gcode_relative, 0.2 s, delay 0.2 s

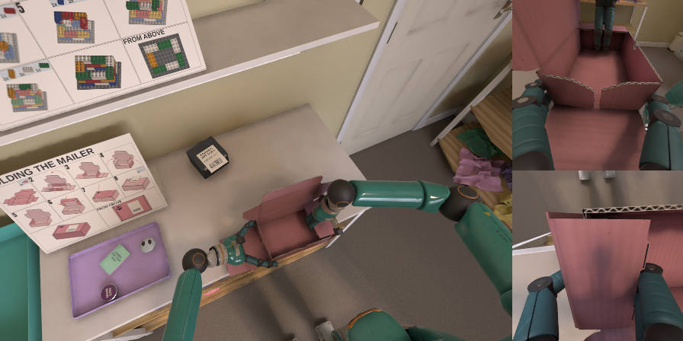R 460 -101 24, 1 8 -100, 5 100 8, 24, tips 0 -25 145, 12 16 144, -12 17 145. L 473 98 41, -2 -90 -44, -100 2 0, 126, tips 0 78 144, 12 -78 145, -12 -76 146. Base. Camera 285 199 891, 45 -19 -87, -41 -91 -1

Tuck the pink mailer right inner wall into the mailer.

T1 G91 G1 X0.4 Y1.3 Z5.1 A3.4 B0.0 C0.0 S60.3
T1 M100 (thumb) 0.0 -4.5 0.6
T1 M100 (index) 0.0 4.4 0.9
T1 M100 (middle) 0.0 4.5 0.0
